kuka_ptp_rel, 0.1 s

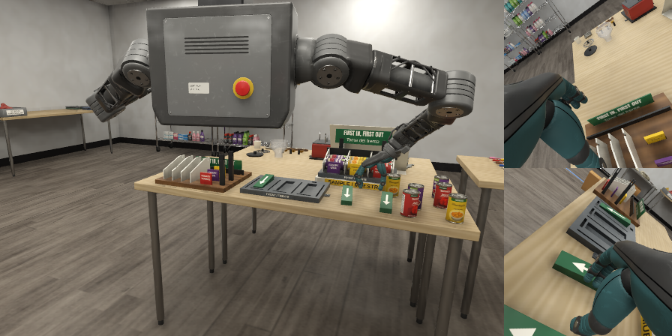R joints 40 75 -64 85 -59 59 90, 445 -426 67, 0 1 -100, 18 98 1, 54, tips 15 12 125, 21 82 126, 4 81 125, -13 82 121. L joints 47 53 -31 113 50 -90 36, 563 295 334, 0 0 -100, -100 0 0, 96, tips 15 12 123, 21 -106 124, 4 -106 125, -13 -107 122. Torso joints 396. Base. Camera -834 -244 431, 95 21 -24, 21 -98 0

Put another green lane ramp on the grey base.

R: PTP_REL {A1 -0.55, A2 0.43, A3 0.27, A4 -1.96, A5 1.27, A6 1.15, A7 -2.42}
